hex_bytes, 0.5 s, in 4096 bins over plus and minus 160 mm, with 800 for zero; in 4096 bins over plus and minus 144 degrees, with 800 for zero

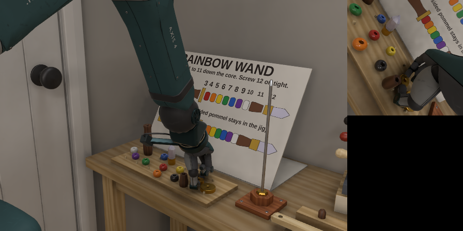R 65 426 793, 10 99 -4, 41 0 91, 10, tips 17 28 106, 18 63 107, 6 43 72. Camera 434, 0 31 95, 100 0 0

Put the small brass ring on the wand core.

7E07FA74B800800800EF38018147FA8027F17F48018027C0
